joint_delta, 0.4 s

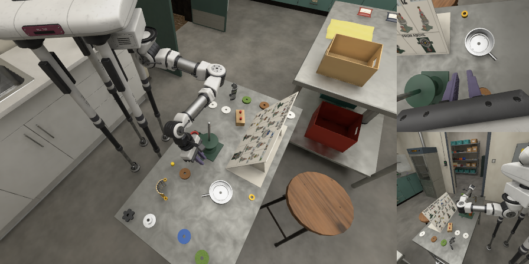R joints 18 84 88 107 123 99 -100, 491 -498 143, 44 -18 -88, -37 -93 0, 19. Torso joints 678. Base. Camera 504 -856 928, -3 54 -84, 100 -2 -5

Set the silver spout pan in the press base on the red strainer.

R501500500501500501499500 B528491500
